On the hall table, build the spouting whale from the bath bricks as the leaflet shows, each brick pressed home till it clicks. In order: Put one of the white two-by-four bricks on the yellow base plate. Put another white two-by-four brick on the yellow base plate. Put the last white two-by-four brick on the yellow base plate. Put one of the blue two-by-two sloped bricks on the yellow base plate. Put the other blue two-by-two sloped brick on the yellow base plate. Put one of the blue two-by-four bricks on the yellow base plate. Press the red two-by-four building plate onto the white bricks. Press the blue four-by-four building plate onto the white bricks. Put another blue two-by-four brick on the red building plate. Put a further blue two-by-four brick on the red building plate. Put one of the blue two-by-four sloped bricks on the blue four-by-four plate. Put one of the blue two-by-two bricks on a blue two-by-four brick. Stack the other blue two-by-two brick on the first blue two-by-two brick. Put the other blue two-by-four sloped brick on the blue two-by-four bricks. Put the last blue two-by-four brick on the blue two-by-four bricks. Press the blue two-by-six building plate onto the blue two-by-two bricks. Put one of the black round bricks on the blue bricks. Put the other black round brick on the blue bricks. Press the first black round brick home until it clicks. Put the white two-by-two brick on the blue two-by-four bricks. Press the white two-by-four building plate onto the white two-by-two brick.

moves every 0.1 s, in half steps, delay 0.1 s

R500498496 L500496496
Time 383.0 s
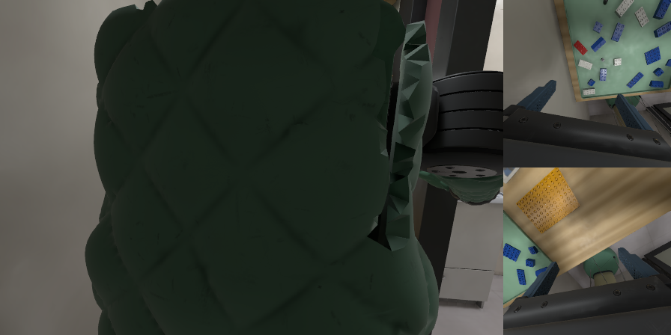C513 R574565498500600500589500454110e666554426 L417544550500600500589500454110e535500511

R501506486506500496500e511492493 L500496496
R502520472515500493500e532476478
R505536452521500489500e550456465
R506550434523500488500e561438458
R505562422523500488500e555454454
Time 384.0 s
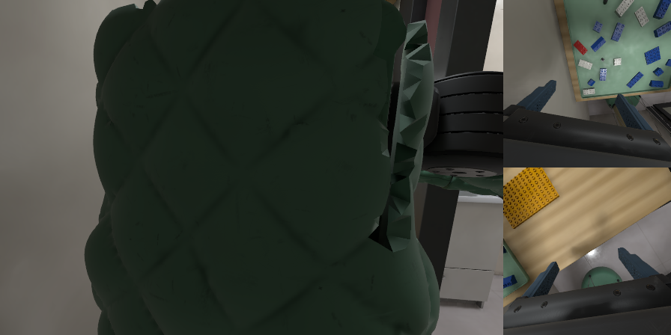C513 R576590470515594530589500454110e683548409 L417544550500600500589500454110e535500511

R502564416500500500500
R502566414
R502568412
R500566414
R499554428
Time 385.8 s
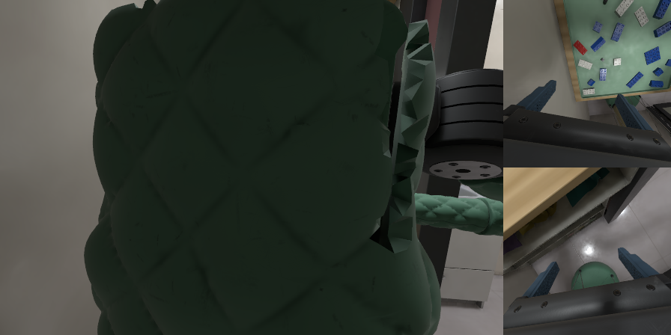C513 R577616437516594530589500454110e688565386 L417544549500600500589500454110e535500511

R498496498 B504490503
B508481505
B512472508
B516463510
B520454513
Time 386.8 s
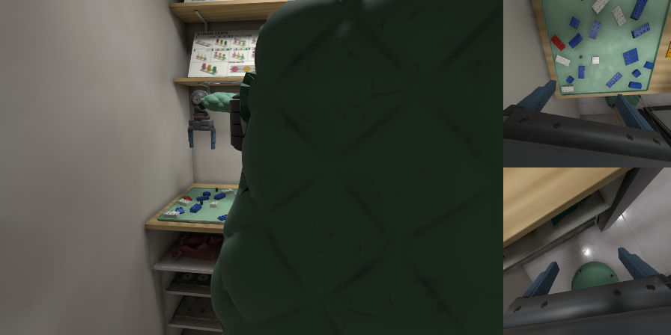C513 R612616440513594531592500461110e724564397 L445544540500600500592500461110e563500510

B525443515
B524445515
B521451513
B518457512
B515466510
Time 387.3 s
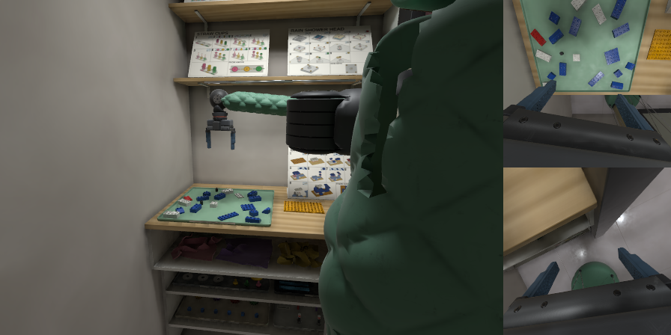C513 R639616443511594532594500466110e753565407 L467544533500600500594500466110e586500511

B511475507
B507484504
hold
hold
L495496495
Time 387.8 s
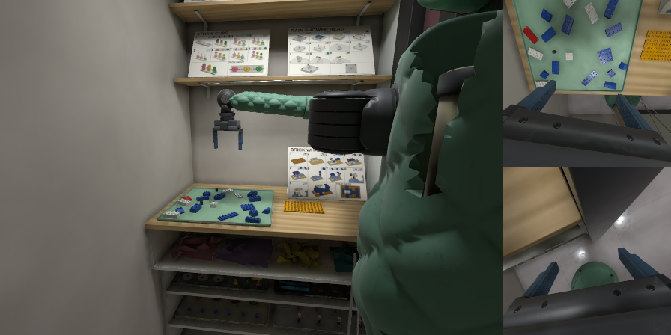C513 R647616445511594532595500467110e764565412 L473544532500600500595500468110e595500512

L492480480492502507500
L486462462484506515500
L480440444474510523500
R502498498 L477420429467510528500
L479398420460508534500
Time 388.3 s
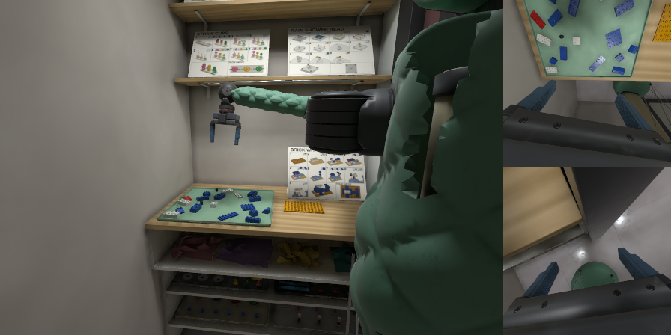C513 R647616445511594532595500467110e765565411 L469534523487598486592506462110e597503511

L487382413452508539500
L500372416450506542500e534562483
L513368423449504544500e535564479
L527366432449500544500
L537358436447498546500
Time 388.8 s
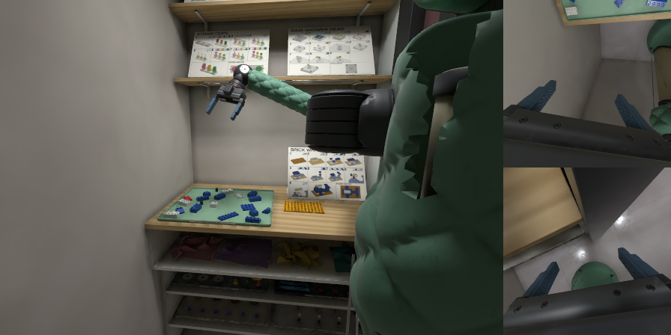C513 R647616445511594532595500467110e765565411 L469502502454572449585520451110e603515508

L543364446449496546500e517588479
L551362456448496548500e511592478
L556364467450496548500e500596480
L559366476450494548500e487596483
L560364487447494552500e472598486
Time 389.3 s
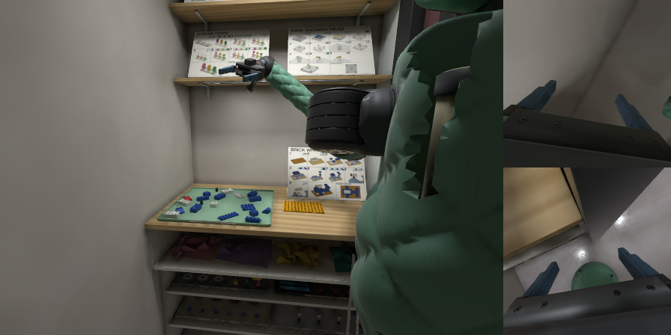C513 R647616445511594532595500468110e765564411 L483465490436519426576530442110e607535503

L560364497447494552500e459596489
L559364509447496552500
L557366519446496551500
L554366533444496551500
L550370544446498551500e395562511
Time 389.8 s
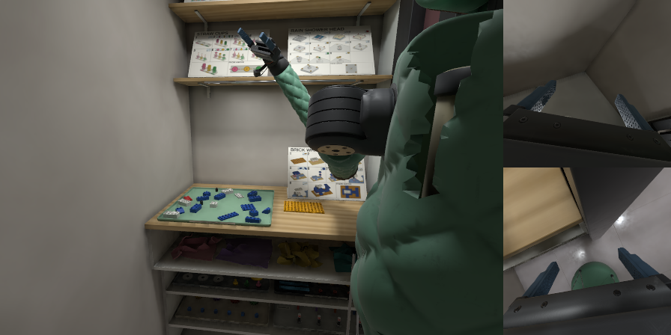C513 R647616445511594532595500468110e765564411 L500429493445454430564531430110e595556502

L546370553444500551500e380550516
L540376560442502549500
L532386560443502545500
L524398559446502539500e347510515
L519412553451504536500e346496511
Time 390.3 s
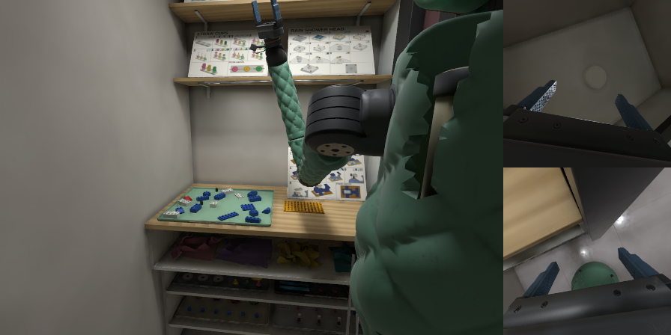C513 R647616445511594532595500467110e765565411 L511397508474409467553516417110e563565507

L517426545456504533500
L514434538459502530500
L513438534459502528500
L516442530457502527500e326456482
L515450526457502527500e337446476
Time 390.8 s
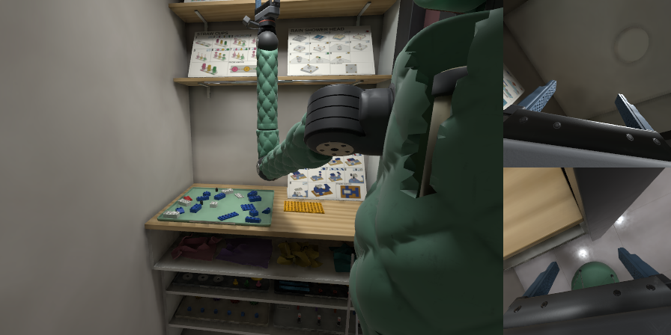C513 R647616445511594532595500468110e765564411 L515379521500400505549495413110e520559507

L517452524456500531500e341432469
L522460521453498535500e347422460
L525468518449494538500e360412457
L526486514448492540500e374414451
L524504512450490540500
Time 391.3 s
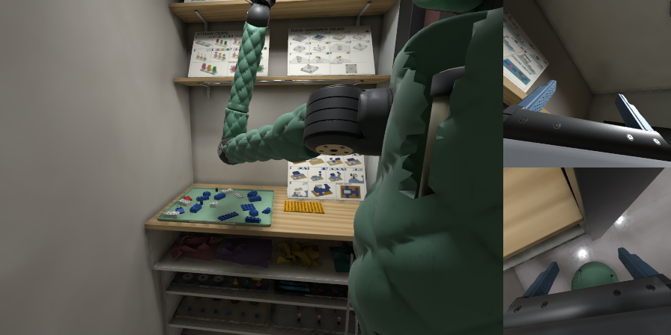C513 R647616445511594532595500467110e765564411 L520370528526415546556474421110e481539499

L518518512451490538500
L509540516448486540500
L501564523447484544500
L490590528445482545500
L474612533441482546500
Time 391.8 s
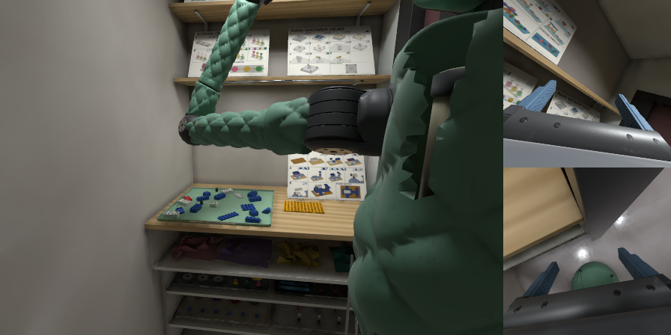C513 R647616445511594532595500468110e765564411 L522381534541459582576466445110e448517478

L460628534441484542500
L447636533447486537500
L438642531448486531500
L430644528451488528500
L434630520456492521500
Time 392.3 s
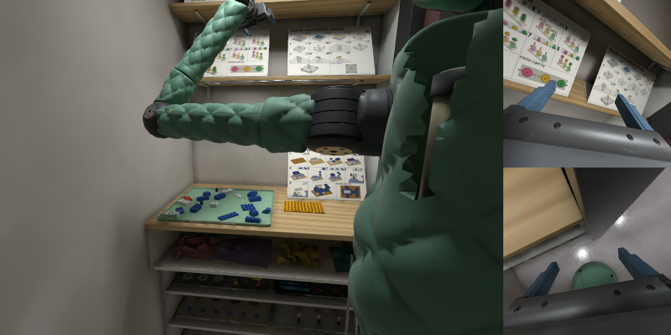C513 R647616445511594532595500468110e765564411 L508418544532517593593473473110e429507452

L440610511464494514500e449436380
L447596507469496511500
L441606507469496511500
L432628512465496511500
L423636507463496508500
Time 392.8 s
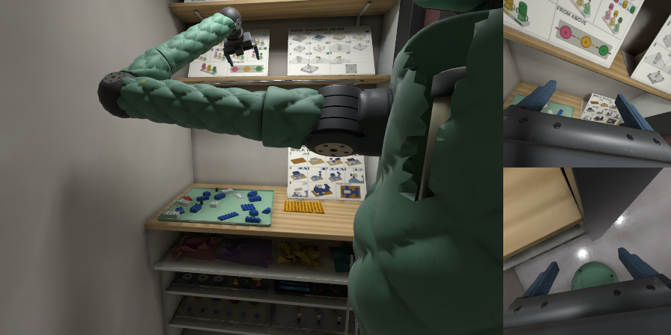C513 R647616445511594532595500467110e766564410 L491451549523550583597479486110e416490419

L420638503463496508500
L420638501464496506500
L421640497464496506500
L425636498466496505500
L425638498466496505500e501500506
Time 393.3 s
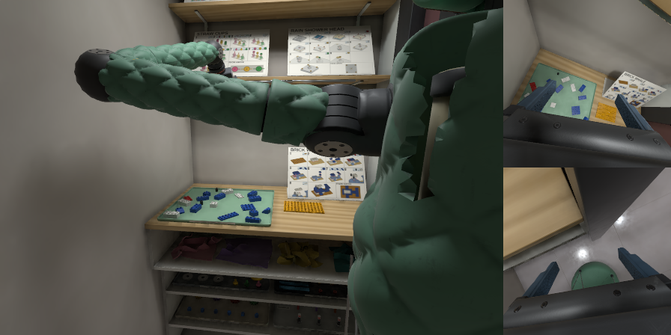C513 R647616445511594532595500468110e765564411 L469490550517576562598481496110e415480402

L424636500468498507500e503508525
L425636504467498509500
L433636514467496511500
L443636526466498515500
L458638540464498515500
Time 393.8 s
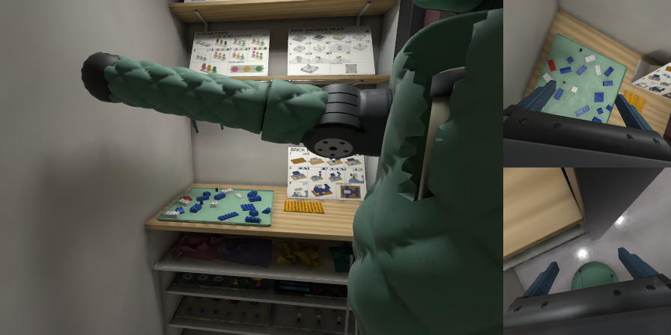C513 R647616445511594532595500467110e766564411 L449528552510593536599488503110e415481407

L474638552464496515500
L489626549467494511500
L499612541470490508500
L503584525478490505500
L506554512485492503500
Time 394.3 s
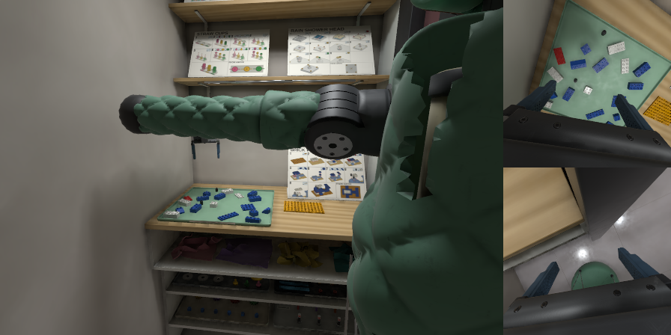C513 R647616445511594532595500468110e766564411 L443563565502600505599498511110e420503434

L503526503491494502500
hold
hold
hold
hold
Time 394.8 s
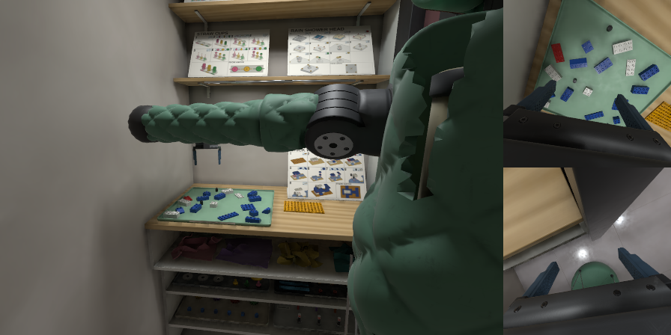C513 R647616445511594532595500467110e766564410 L444569566501600500599500514110e423510440

hold
hold
L503492495
hold
hold
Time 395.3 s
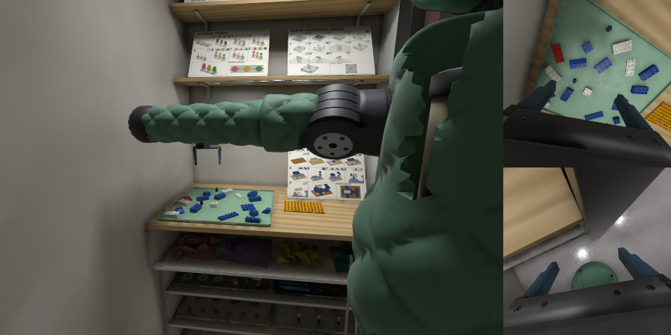C513 R647616445511594532595500467110e766564410 L444569566500600500599500514110e423510440

hold
L499498496500500500460
L495502493500498500460
L486514489500490500460
L475530482502478500460
L462546475502466500470
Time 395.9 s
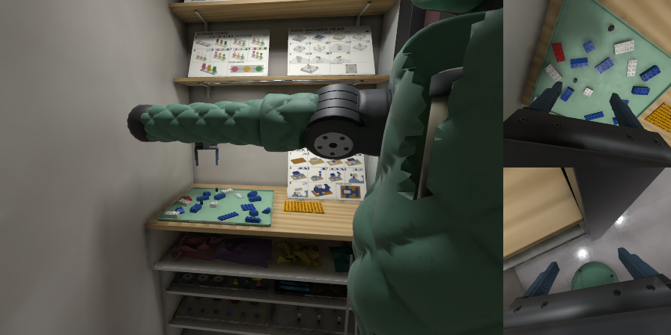C513 R647616445511594532595500468110e766564411 L442571565501600500599500517078e422509439

L451560471500456500500
L442576465500446500500
L437584461500440500500
L439582462500444500500
L444570467500452500500
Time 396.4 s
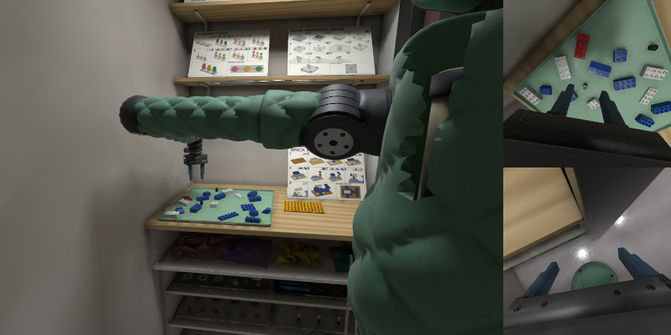C513 R647616445511594532595500468110e766564411 L429590557500600500582500557048e420503434

L453560471500462500500
L462548475502470500500
L474534480502480500500
L483520486500488502500
L490510492
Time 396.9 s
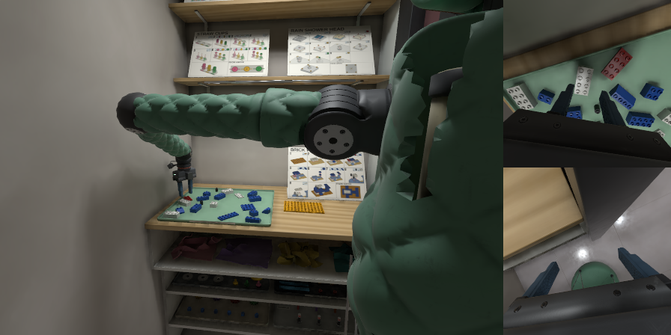C513 R647616445511594532595500467110e766564410 L417606550501600500559499581048e419502432

L495502495
L497498495
hold
hold
hold
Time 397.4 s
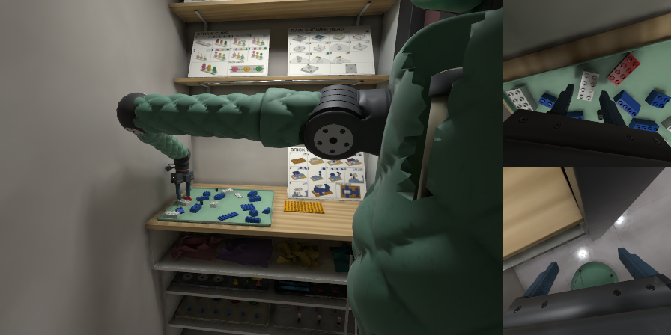C513 R647616445511594532595500468110e766564410 L415608549500600500556500583048e419502432

L502518498
L500538498
L500536498
L500522498
L501508496
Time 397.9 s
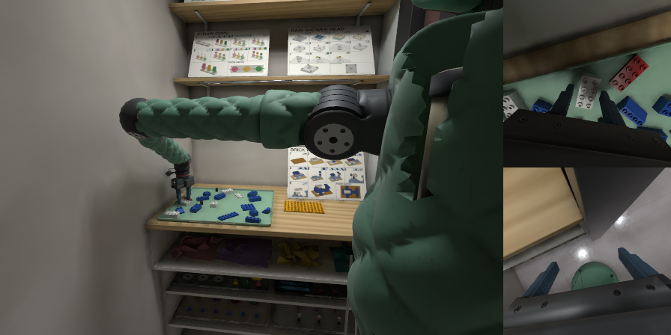C513 R647616445511594532595500468110e766564410 L415615549500600500557500582048e420505434

hold
hold
hold
L500496498500500498472
hold
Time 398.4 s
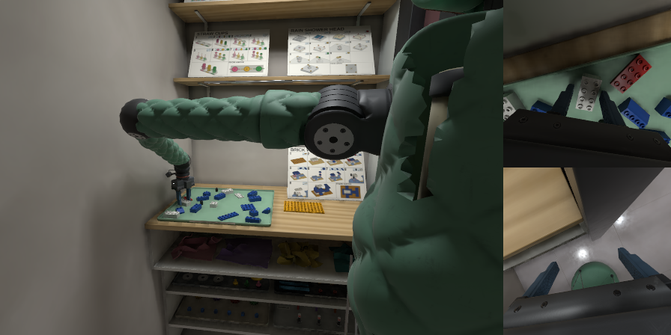C513 R647616445511594532595500467110e766564410 L415616549500600500557500582048e420506434

hold
hold
hold
hold
L503490497
L505466497
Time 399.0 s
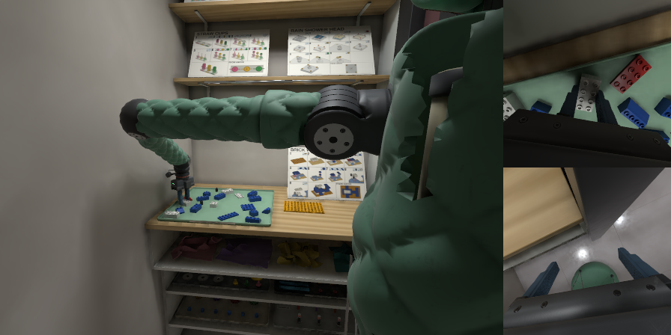C513 R647616445511594532595500467110e766564410 L415616549501600500557500582030e420506434

L509442498
L526446495500504500500
L548468494500512500500
L569484495500518500500
L587494495500520500500
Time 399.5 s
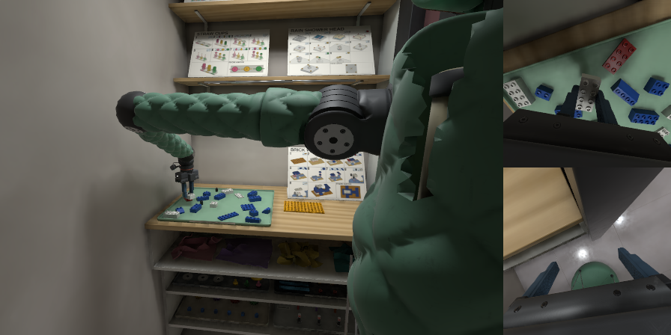C513 R647616445511594532595500467110e766564410 L423606549501600500561500579030e419501432

L606498493500526500500
L621496492500530500500
L627494489500530500500
L627494489500530500500
L629496490500532498500
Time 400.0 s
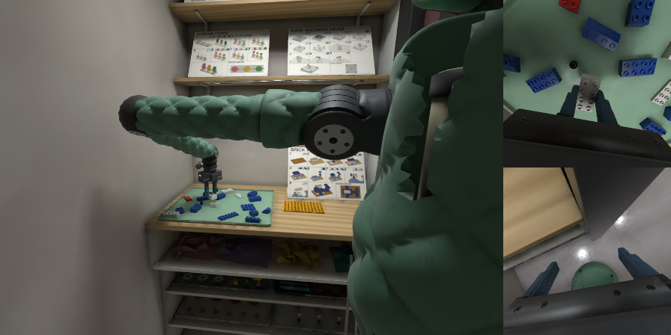C513 R647616445511594532595500467110e766564410 L453606548500600500579500561030e420504434

L625496491500532498500
L627498491500532500500
L627496491500530500500e523562544
L627496491500530500500
L631494492500532498500
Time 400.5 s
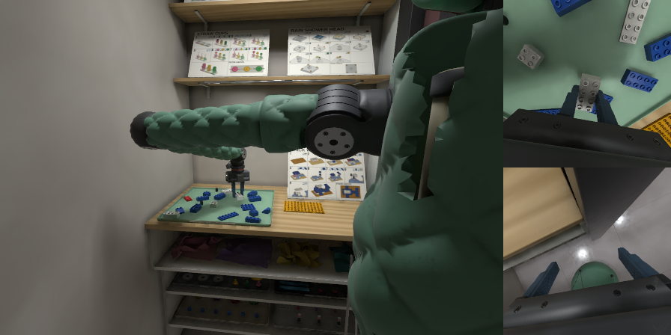C513 R647616445511594532595500468110e765564411 L487606547500600500594500535030e423515441

L625498489500530500500
L627496489500530500500
L625496491500530500500
L625496491500532498500
L619496492500528500500e558560562
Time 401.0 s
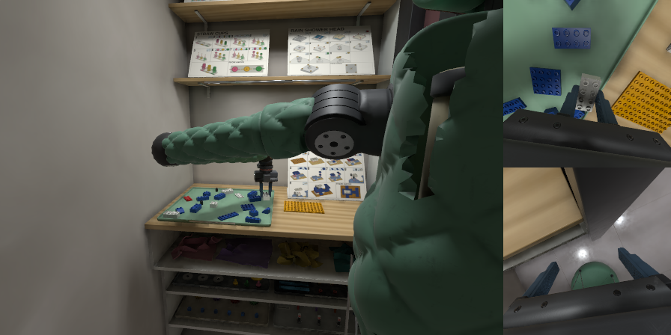C513 R647616445511594532595500467110e765564411 L522606545500600500600500507030e432532454

L604496492500524500500e557552558
L588494493502520500500
L569496493500514498500
L553496493500510500500
L536500496500506500500
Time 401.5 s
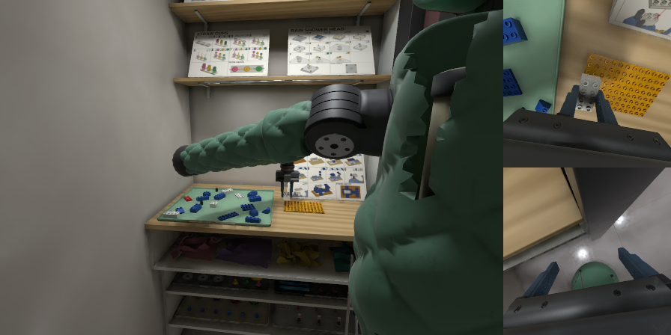C513 R647616445511594532595500468110e765564411 L546606544501600500599499488030e444544466

L521518497
L513534497
L505526497
hold
hold
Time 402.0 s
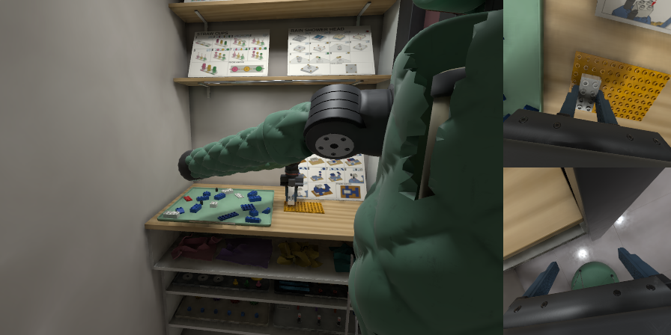C513 R647616445511594532595500467110e765564411 L550612544500600500599499486030e448549469

hold
hold
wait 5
L498506498500502500500
L494516499498502502500
L498516498
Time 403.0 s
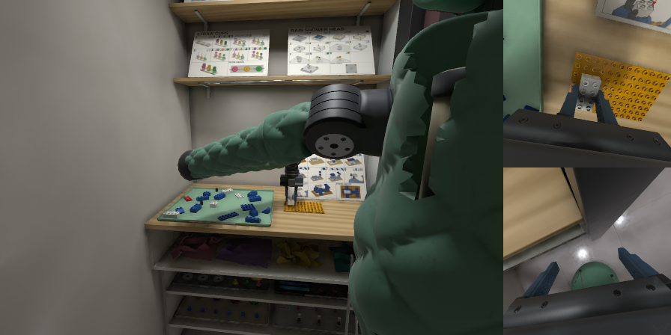C513 R647616445511594532595500468110e765564411 L550612544501600500599499485030e448549469

L503510497
L501502496
L497498495
L498498500
L502498502
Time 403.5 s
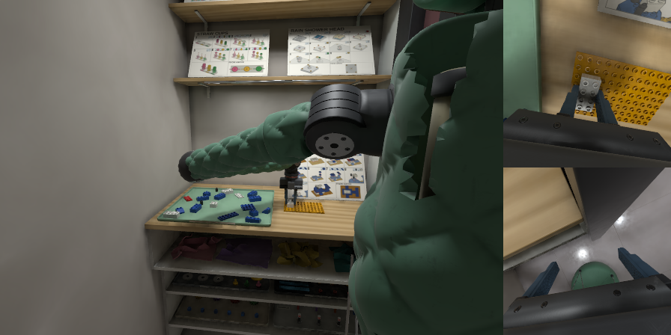C513 R647616445511594532595500468110e765564411 L549615544500600499599500485030e448550469

L502498498
L502500492
L502510492
L501522494
L501524494
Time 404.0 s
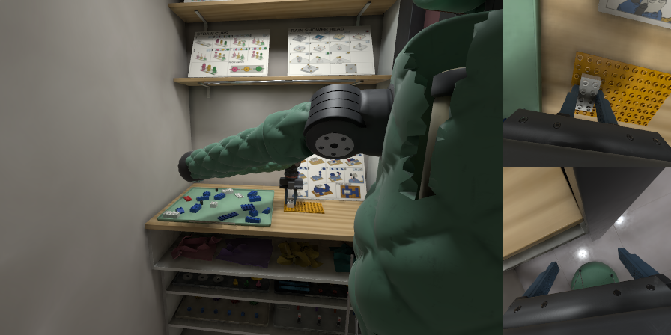C513 R647616445511594532595500468110e765564411 L549615544500600499599500485030e449550469

L501520494
L501510496
L500500498
L500498498
hold
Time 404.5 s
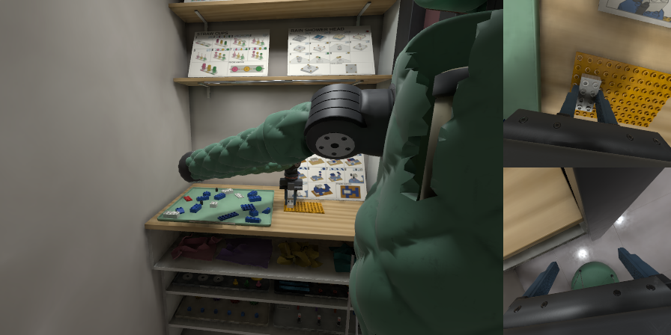C513 R647616445511594532595500467110e765564411 L549616544500600499599500485030e449550469

hold
hold
L501498496498500500540
L501498496498500500540
L503498497500500500540
L502496498500500500537
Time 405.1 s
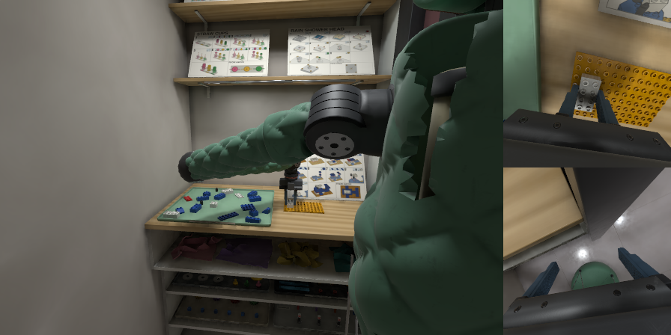C513 R647616445511594532595500467110e765564411 L549616544500600499599500485043e449550468

hold
hold
hold
hold
L500492498
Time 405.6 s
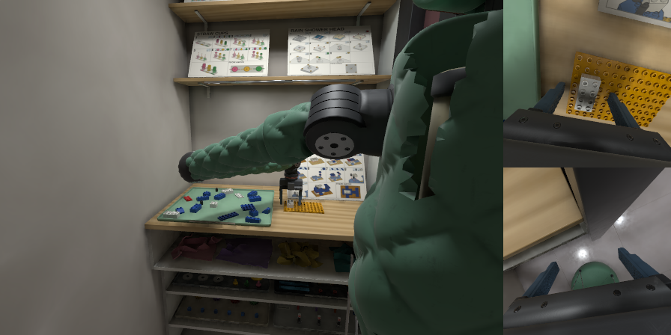C513 R647616445511594532595500467110e765564411 L549616544500600499599500485080e449550469

L498470500
L493450503
L477456509500494500500
L461474520500488500500
L439488534500484500500
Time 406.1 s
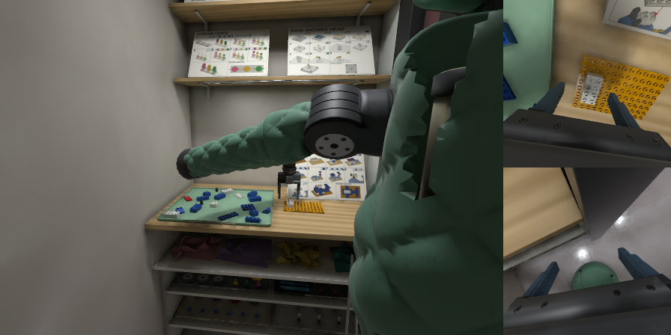C513 R647616445511594532595500468110e765564411 L546608546500600499599500488080e447547468

L422494546500478500500e487480493
L408498555500474500500
L395496565502470500500
L391496566502470500500
L392496564502470500500
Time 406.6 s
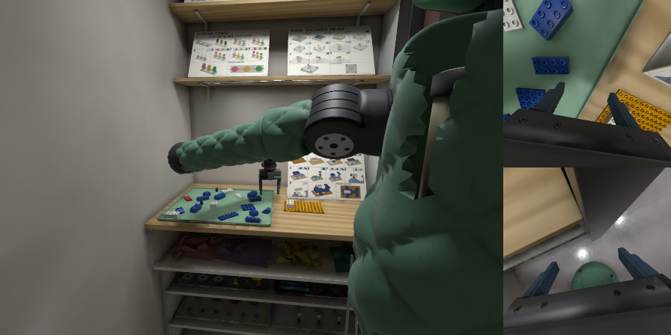C513 R647616445511594532595500467110e765564411 L521608561501600499599499511080e441541464

L392498564502468502500
L390498564502468502500
L392496564502470500500
L392496564502470500500e516504520
L398496561502472502500e523508526
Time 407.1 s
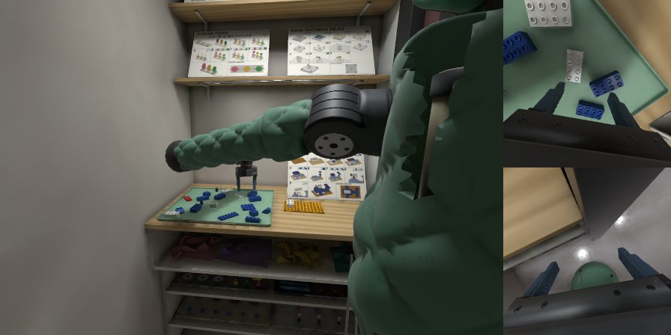C513 R647616445511594532595500467110e765564411 L491608579501600500592499539080e440539463

L410496554502476502500e526512528
L427496543502482500500
L441496534502486500500
L457494527502490502500
L469496518502494502500
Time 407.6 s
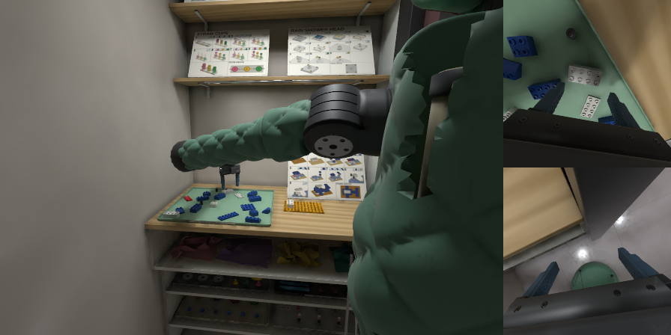C513 R647616445511594532595500468110e765564411 L470608591501600500583499555080e443539467

L484496509
L493496503
L498496500
hold
L502494498500498500500
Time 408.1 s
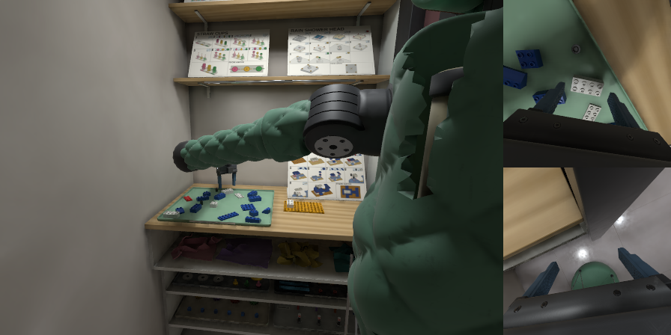C513 R647616445511594532595500468110e765564411 L465608594500600500582500557080e445540468

hold
L501496496
L501500496
L503518497
L503534497
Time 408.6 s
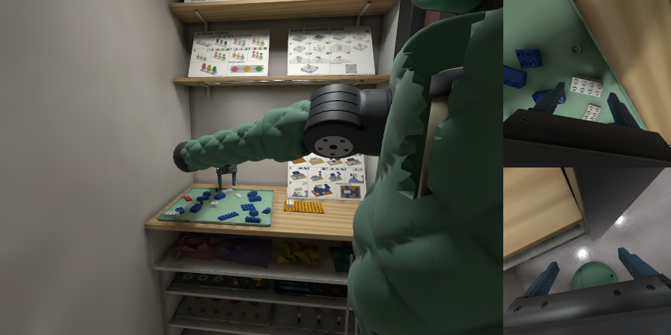C513 R647616445511594532595500467110e765564411 L466609594500600500581500558080e445540469

L503534497
L500522498
L500510498
hold
hold
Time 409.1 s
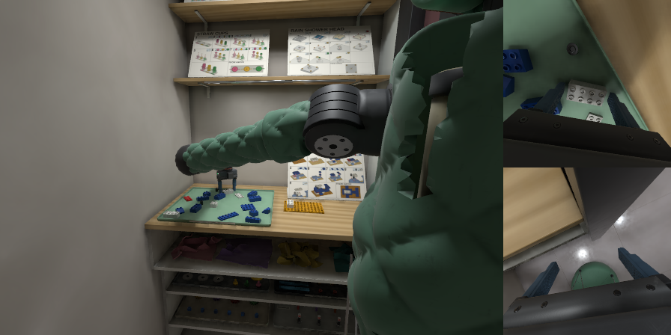C513 R647616445511594532595500468110e765564411 L466616594500600500582500558080e446543469

hold
hold
L501496496500498500472
hold
hold
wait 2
